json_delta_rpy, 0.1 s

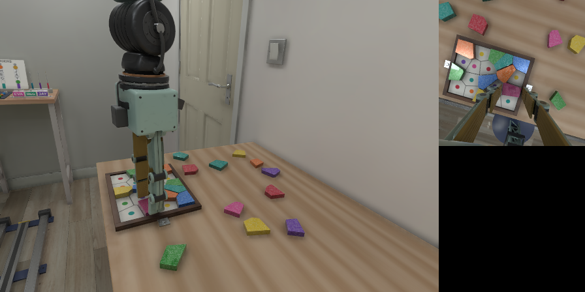R 568 189 47, 0 0 -100, 15 -99 0, 61. Camera 470 -277 356, 47 81 -37, 88 -48 7

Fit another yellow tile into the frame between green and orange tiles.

{"arm": {"position": {"x": 5.2, "y": -4.1, "z": 6.8}, "rotation": {"roll": 0.0, "pitch": -0.1, "yaw": -1.5}, "grip": 0.31}}
